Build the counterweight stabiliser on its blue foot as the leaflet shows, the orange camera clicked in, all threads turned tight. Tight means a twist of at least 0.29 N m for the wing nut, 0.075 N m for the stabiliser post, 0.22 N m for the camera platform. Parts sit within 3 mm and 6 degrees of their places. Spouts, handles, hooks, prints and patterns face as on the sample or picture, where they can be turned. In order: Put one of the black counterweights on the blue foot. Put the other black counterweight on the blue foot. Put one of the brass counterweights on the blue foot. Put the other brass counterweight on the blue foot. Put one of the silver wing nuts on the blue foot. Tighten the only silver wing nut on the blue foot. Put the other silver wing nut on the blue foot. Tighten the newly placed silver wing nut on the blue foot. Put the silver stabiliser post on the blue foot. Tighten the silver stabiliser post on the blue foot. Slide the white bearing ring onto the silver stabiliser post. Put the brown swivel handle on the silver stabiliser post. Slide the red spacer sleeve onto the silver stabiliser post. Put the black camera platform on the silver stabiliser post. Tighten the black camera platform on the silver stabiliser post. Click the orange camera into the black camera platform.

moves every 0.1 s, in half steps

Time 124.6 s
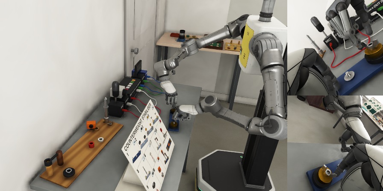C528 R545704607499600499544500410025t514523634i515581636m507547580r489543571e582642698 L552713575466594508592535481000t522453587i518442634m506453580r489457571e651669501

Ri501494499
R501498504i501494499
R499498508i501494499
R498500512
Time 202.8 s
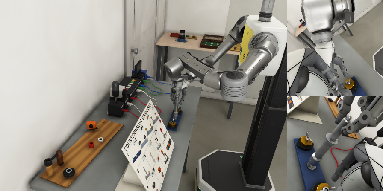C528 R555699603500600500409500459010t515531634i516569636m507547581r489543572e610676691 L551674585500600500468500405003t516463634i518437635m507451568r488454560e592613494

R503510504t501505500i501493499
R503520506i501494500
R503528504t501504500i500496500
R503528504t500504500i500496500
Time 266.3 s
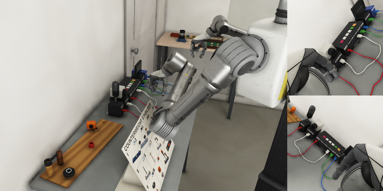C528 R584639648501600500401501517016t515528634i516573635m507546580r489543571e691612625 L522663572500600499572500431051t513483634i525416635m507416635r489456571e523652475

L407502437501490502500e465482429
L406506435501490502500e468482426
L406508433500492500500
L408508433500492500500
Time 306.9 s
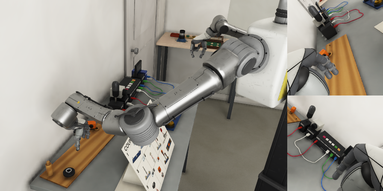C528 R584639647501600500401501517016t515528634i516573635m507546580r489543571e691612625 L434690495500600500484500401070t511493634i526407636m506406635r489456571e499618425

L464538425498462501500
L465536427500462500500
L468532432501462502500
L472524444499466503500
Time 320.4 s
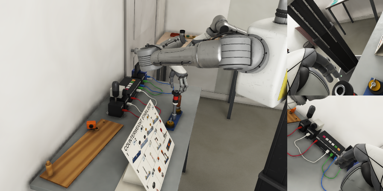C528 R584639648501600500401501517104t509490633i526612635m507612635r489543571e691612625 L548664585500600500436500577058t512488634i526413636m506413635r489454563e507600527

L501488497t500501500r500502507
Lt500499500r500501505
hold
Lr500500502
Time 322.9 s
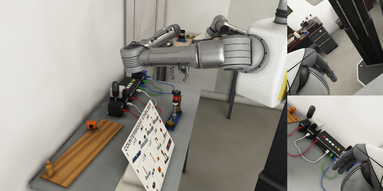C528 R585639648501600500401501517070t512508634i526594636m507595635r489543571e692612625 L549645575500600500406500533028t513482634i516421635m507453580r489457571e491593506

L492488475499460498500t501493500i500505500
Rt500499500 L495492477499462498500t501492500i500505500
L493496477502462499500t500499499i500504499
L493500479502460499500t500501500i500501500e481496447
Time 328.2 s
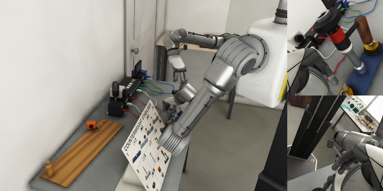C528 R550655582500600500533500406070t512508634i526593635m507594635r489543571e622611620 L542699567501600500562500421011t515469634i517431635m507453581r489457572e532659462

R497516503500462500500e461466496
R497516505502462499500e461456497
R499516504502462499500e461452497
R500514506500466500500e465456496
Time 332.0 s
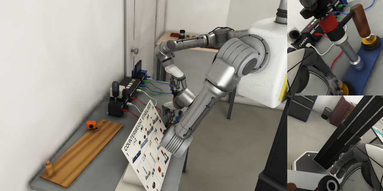C528 R549668585500600500572500430043t514520634i526579636m507580635r489543571e610601617 L541706567501600501562500421002t516463635i517438636m507453571r489455563e534659461

R502514499t499497500i500496500m500495500 Lt503477492i504520492m500499498r500499498
Rt500503499i499497499m500498499 Lt503477492m500499498r500499498
Rt500506499i499496499r500500498 Lt502477492m500500498
Rt501512499m500498499r500500497 Lt503477492
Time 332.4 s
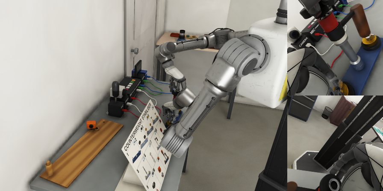C528 R549670585499600500572501431045t513517634i526578635m507578635r489543571e610602616 L541706567501600501562500421002t516463635i520438636m507452569r489454560e534659461

Rt501513499i500496500r500500497 Lt502477492m500500499
Rt501513498m500496499r500500497 Lt503477492
Rt501514498i499494499r500500497 Lt503477492
Rt501515498m500495499r500500497 Lt503477492
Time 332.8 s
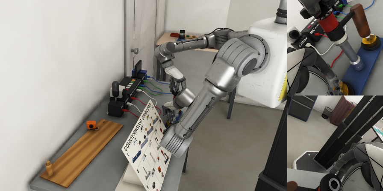C528 R549670585499600500572501430044t513518634i526578636m507578635r489543566e610602616 L541706567501600501561500421002t516463635i520438636m507452568r489454560e534659461

Rt502516498i499493499r500501497 Lt503477492
Rt502517498m500494499r500501497 Lt503477492
Rt502518497i499492498 Lt503477492
Rt502518497r500501498 Lt503477492
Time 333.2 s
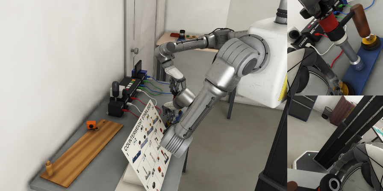C528 R549670585499600500572501430043t513519634i526578636m507578635r489544563e610602616 L541706567501600501561500421002t516463635i520438636m507452568r489454560e534659461

Rt502517497r500501498 Lt503477492
Lt503477492
Rt502517497r500501499 Lt503477492
R500502500500524500500 Lt503477492
R500502500500566500500e546508525 Lt503477492
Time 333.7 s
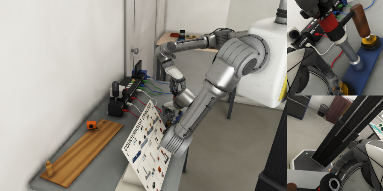C528 R548670585499600501563501422043t513519634i526578635m507578635r489546561e611603617 L541706567501600501561500421002t516463635i520438636m507452568r489454560e534659462

R502502499500598500500 Lt503477492
R502502499498610501500 Lt503477492
R501502502498614501500 Lt503477492
R501502502499614503500e605522534 Lt503477492
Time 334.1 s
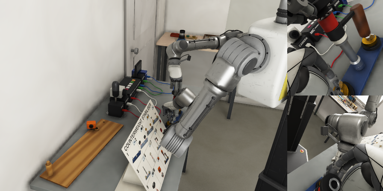C528 R548670585500600502490502401043t513519634i526578635m507578635r489546561e628606625 L541706567501600501561500421002t516463635i520438636m507452568r489454560e534659461

R500502500499612503500 Lt503477492
R500502500497612503500 Lt503477492
R500502500497612503500e588554493 Lt503477492
R500502500499612503500 Lt503477492
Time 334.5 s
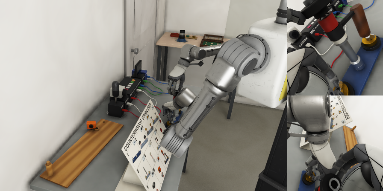C528 R548670585501600501422501438043t513519634i526578635m507578635r489546561e647613628 L541706567501600501561500421002t516463635i520438636m507452568r489454560e534659461

R500502500499612503500e557604449 Lt503477492
R500502500499612503500 Lt503477492
R500502500501612502500 Lt503477492
R500502500501612502500 Lt503477492
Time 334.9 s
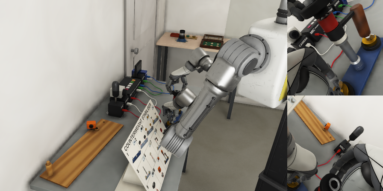C528 R548670585500600500401500512043t513519634i526578635m507578635r489546561e655634615 L541706567501600501561500421002t516463635i520438636m507452568r489454560e534659461

R500502500503612501500 Lt503477492
R500502500503614501500 Lt503477492
R500500500503590501500 Lt503477492
R499500498502546499500 Lt503477492
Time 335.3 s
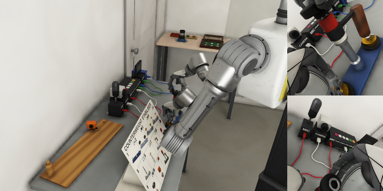C528 R548670586499600500431500572043t513519634i526578635m507579635r489546561e646650595 L541706567501600501561500421002t516463635i520438636m507452568r489454560e534659462

R500502500502514499500 Lt503477492
Lt503477492
Lt503477492
R500500500500500500500 Lt503477492
Lt503477492
Lt503477492
Lt503477492
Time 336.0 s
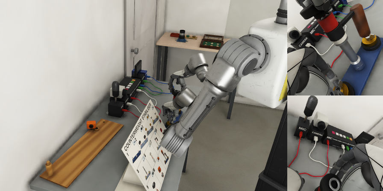C528 R548670586500600500432500574044t513519634i526579635m507579635r489546561e644650594 L541706567501600501561500421002t516463635i520438636m507452568r489454560e534659462

Lt503477492
Lt503477492
Lt503477492
Lt503477492
Rt502512498i499494499m500495498 Lt503477492
Rt501503500i500498500m500498500 Lt503477492
R500500500500498500500t500499500i500501500m500501500 Lt503477492
R500502500500490500500 Lt503477492
R500502500500476500500i500501500m500501500 Lt503477492
R500500500500442500500t500499500i500501500m500501500 Lt503477492
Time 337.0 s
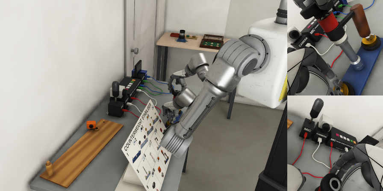C528 R548670585500600500427500568047t513517634i526580635m507581636r489546561e646650596 L541706567501600501561500421002t516463635i520438636m507452568r489454560e534659462

R498500501500410500500t500497500i500503500m500503500e553444582 Lt503477492
R500498500500394500500t499495500i500506500m500507500r500499503 Lt503477492
R502498499498390501500m500506500r500498506 Lt503477492
R502498499498390501500t500499500r500497507 Lt503477492
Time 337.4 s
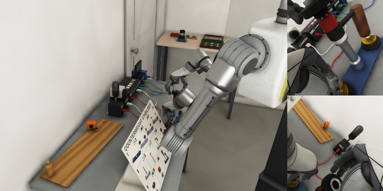C528 R548670585501600502400501494058t512513634i526586635m507587636r489544565e654635613 L541706567501600501561500421002t516463635i520438636m507452568r489454560e534659461

R500498500496392501500t500501500i499501500r500499506 Lt503477492
R500498500496392501500t500502500i499501500r500500504 Lt503477492
R501496502498392501500r500500503e443392551 Lt503477492
R501496502498392501500 Lt503477492
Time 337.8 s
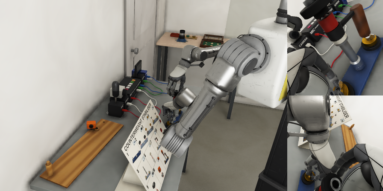C528 R548670585499600502433501426057t513514634i525587635m507588636r489543571e649613628 L541706567501600500561500421002t516463635i520438636m507452568r489454560e534659461

R500496500497392499500 Lt503477492
R499496498497392499500 Lt503477492
R499496496499392498500 Lt503477492
R501498497499392498500 Lt503477492
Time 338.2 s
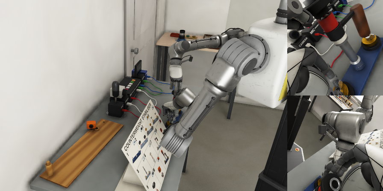C528 R548670585498600501503501400057t513514634i525587635m507588636r489543571e631604627 L541706567501600500561500421002t516463635i520438636m507452568r489454560e534659462

R502498499501390497500 Lt503477492
R502498499501390497500 Lt503477492
R502498499501400497500 Lt503477492
R502498499501438496500 Lt503477492
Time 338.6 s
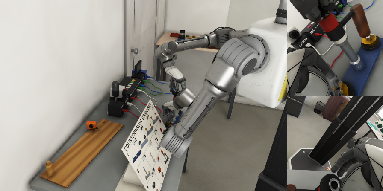C528 R549670585498600499569501427057t513515634i525587635m507588636r489543571e613601618 L541706567501600501561500421002t516463635i520438636m507452568r489454560e534659462

Lt503477492
R503500501502496499500 Lt503477492
Lt503477492
R501500502 Lt503477492
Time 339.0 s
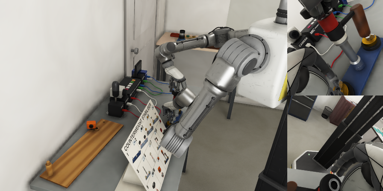C528 R549670585499600500572501430057t513515634i525587635m507588636r489543571e610601617 L541706567501600501561500421002t516463635i520438636m507452568r489454560e534659461

Rt500502500i500498500m500497500 Lt503477492
R502500499t501506500i500494500m500494499 Lt503477492
R502502499500504500500t501509500i500491500m500491499 Lt503477492
R502502499500516500500t500499500i500494500m500495500 Lt503477492
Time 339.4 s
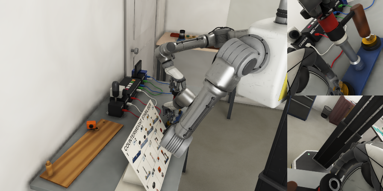C528 R549670585499600500570501429046t513517634i525580635m507580635r489543571e610601617 L541706567501600501561500421002t516463635i520438636m507452568r489454560e534659461

R502502499500532500500i500495500m500496500e519502513 Lt503477492
R502502499500564500500i500501500m500496500 Lt503477492
R503500501500592500500t501508499i500499499m500498499 Lt503477492
R501498504498604501500t501514499i500495499m500497499r500500497 Lt503477492
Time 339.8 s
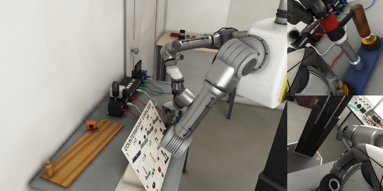C528 R549670585500600502527501404046t513516634i525579635m507578635r489543571e619603622 L541706567501600501561500421002t516463635i520438636m507452568r489454560e534660462

R501500502498606501500t501518498i499492499m500495498e597516536 Lt503477492
R500500500499608503500t501516498m500493498r500500497 Lt503477492
R500500500499608503500t501516498i499491499m499491498r500500497 Lt503477492
R501500502499608503500t501516498r500500497 Lt503477492
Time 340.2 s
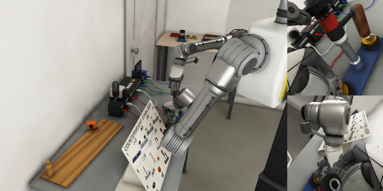C528 R548670585501600501452502412043t513518634i526578635m507578635r489543567e638606628 L541706567501600501561500421001t516463635i520438636m507452568r489454560e534659461

R501500502499608503500t501516497r500500497 Lt503477492
R502500499499606504500t501516497r500501497e576574480 Lt503477492
R502500499499606504500t501516497i499491498r500501497 Lt503477492
R500500500499608504500t500516497r500501497 Lt503477492
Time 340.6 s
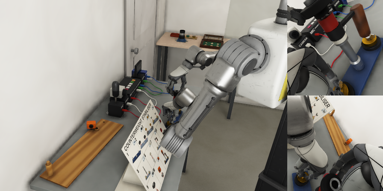C528 R548670585500600500405500469043t513519634i526578636m506578635r489544563e653619625 L541706567501600501561500421002t516463635i520438636m507452568r489454560e534660461

R500502500501608502500t500516497r500501498 Lt503477492
R502500499501608502500t500516497 Lt503477492
R502500499503608501500t500515497r500502499 Lt503477492
R500500500502608499500t500515497 L499518498t503477492
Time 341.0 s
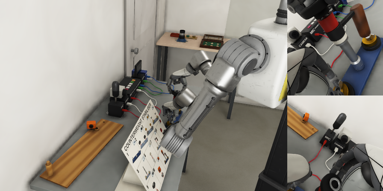C528 R548670586499600499410500544043t513519634i526578636m506578635r489546561e653640609 L541706567501600501561500421002t516463635i520438636m507452568r489454560e534660462

R502500499502600499500t500515498 Lt503477492
R502500499502562499500t500515498 Lt503477492
Rt500515498m501491497 Lt503477492
R502500499502504499500t500515497 L501518497t503477492
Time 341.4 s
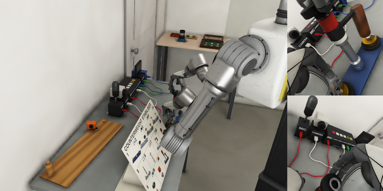C528 R548670586499600500432500574043t513519634i526578635m507578635r489547560e645649596 L541706567501600501561500421002t516463635i520438636m507452568r489454560e534660462

Rt500515497 Lt503477492
Rt500515497 Lt503477492
Rt500511499i499493499m500494499 Lt503477492
Rt500503500i500498500m500498500 Lt503477492
R501500497500496500500t500499500i500501500m500501500 Lt503477492
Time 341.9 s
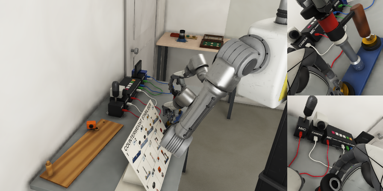C528 R548670586499600500433499574044t513518634i526579636m507579636r489547560e644649596 L541706567501600501561500421002t516463635i520438636m507452568r489454560e534660462

R499500498500490500500 Lt503477492
R500500500500474500500t500499500i500501500 Lt503477492
R500500500499440498500t500499500m500500499e539462557 Lt503477492
R500500500499408498500t499497500i500503500m500503500 Lt503477492
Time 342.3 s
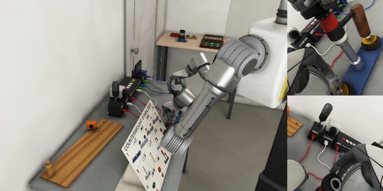C528 R548671585500600500418500558048t513517634i526580636m507581636r489547560e648646602 L541706567501600501561500421001t516463635i520438636m507452568r489454560e534660462

R502498499500392500500t499494500i500507500m500508500r500498503 Lt503477492
R502498499498388501500t499496500i499506500m500507500r500497507 Lt503477492
R502498499498386501500t500499500m500503500r500497507e512384593 Lt503477492
R500498500498388501500t500502500r500499506 Lt503477492
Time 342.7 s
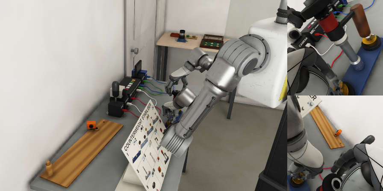C528 R549671585500600502404501472058t512513634i526587636m507588635r489543567e654627620 L541706567501600501561500421002t516463635i520438636m507452568r489454560e534659462

R501498502498390501500r500500504 Lt503477492
R499496503498390501500r500500503e434388544 Lt503477492
R499496503497390499500 Lt503477492
R499494498497388499500 Lt503477492
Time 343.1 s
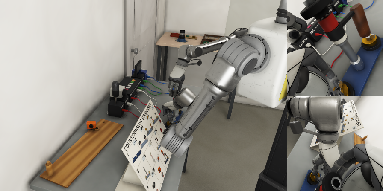C528 R549671585499600502453501412057t513514634i525587636m507587636r489543571e643604630 L541706567501600500561500421002t516463635i520438636m507452568r489454560e534659462

R501494496497388499500 Lt503477492
R501496496497386499500 Lt503477492
R501498497499386496500 Lt503477492
R499498498501386497500 Lt503477492
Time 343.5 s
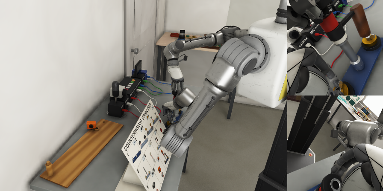C528 R549671585498600500531500405057t513514634i525587636m507587636r489543571e623601625 L541706567501600500561500421002t516463635i520438636m507452568r489454560e534659462

R500498500501388497500 Lt503477492
R502498499503398497500e416482453 Lt503477492
R502496499503436497500 Lt503477492
Lt503477492
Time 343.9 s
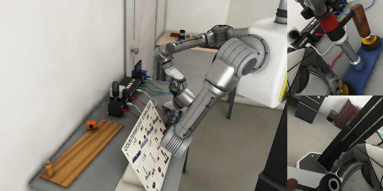C528 R549670585499600500578501437057t513514634i525587636m507587636r489543571e608598617 L541706567501600501561500421001t516463635i520438636m507452568r489454560e534659462

Lt503477492
Lt503477492
R501500502 Lt503477492
Rm500499500 Lt503477492
Rt501504500i500496500m500496500 Lt503477492
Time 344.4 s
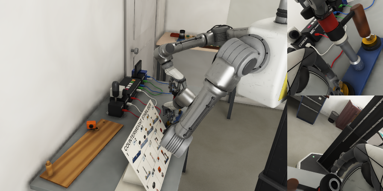C528 R549670585499600500578501437056t513514634i525587636m507586636r489543571e607598616 L541706567501600501561500421002t516463635i520438636m507452568r489454560e534659462

Rt501507500i500493500m500492500 Lt503477492
R502500499500508500500t502510500i500490500m500490500 Lt503477492
R502500499500522500500t500499500i500494500m500495500 Lt503477492
R502500499498548501500t500501500i500499500m500499500 Lt503477492
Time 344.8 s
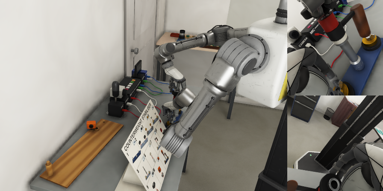C528 R549670585500600501571501429047t513516634i526579636m507578636r489543571e609598617 L541706567501600501561500421002t516463635i520438636m507452568r489454560e534659462

R502500499498580501500t501508499i500498499m499498499r500500499e559512534 Lt503477492
R503500501498604501500t501516498i499495499m499495498r500500497 Lt503477492
R501500502498610501500t501518497i499493498m499493497 Lt503477492
R503500501499612503500t501517497m500494498r500500497e601514542 Lt503477492
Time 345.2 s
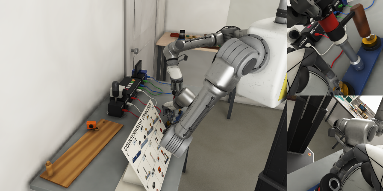C528 R548670585500600501507501400043t513518634i525578635m506577635r489543568e623601624 L541706567501600501561500421002t516463635i520438636m507452568r489454560e534659461

R503500501499612503500t501517497i499491498m500492498r500500497 Lt503477492
R503500501499612503500t501517497r500500497 Lt503477492
R503500501499612503500t501517497r500500497 Lt503477492
R502500499499610503500t501516497r500501497 Lt503477492
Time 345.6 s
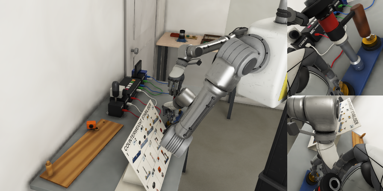C528 R548670585501600502433502426043t513519634i525578635m506578635r489543564e643603630 L541706567501600501561500421001t516463635i520438636m507452568r489454560e534659461

R503500497497610503500t501516498r500501497e574586477 Lt503477492
R503500497499610503500t500516498 Lt503477492
R501500497499612504500t500516498r500501498 Lt503477492
R501500497501612504500t500516497 Lt503477492
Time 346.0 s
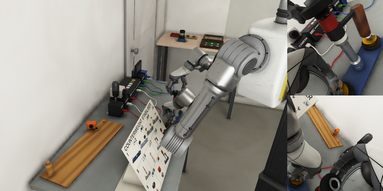C528 R548670586500600500400500495043t513519634i525578635m506578635r489545561e654623623 L541706567501600501561500421002t516463635i520438636m507452568r489454560e534659461

R501500497501612502500t500516497r500501499 Lt503477492
R501500497501612502500t500516497r499502499 Lt503477492
R501500497502612499500t500516497 Lt503477492
R501500496502584499500t500516497 Lt503477492
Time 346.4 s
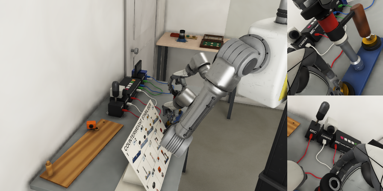C528 R549670586500600499426500567043t513519634i525579635m506578635r489547560e648643604 L541706567501600501561500421002t516463635i520438636m507452568r489454560e534659462

R499500496502540499500t500516497 Lt503477492
R501500497502512499500t500516497 L501520497t503477492
R501498497t500516497 Lt503477492
Rt499516497 Lt503477492
